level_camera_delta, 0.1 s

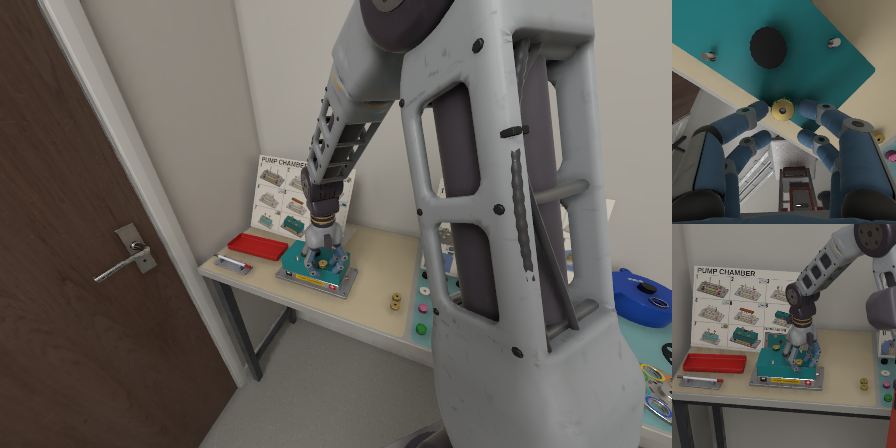R -31 443 466, 0 100 1, 96 0 28, 31, tips 19 -23 146, 18 23 147, -18 23 147, -18 -23 146. Base. Head -18 33. Camera 541, 0 54 84, 100 0 0

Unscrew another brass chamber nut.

R491500500500560500493t500503500i500495500m500495500r500504500 B500500500 E501500
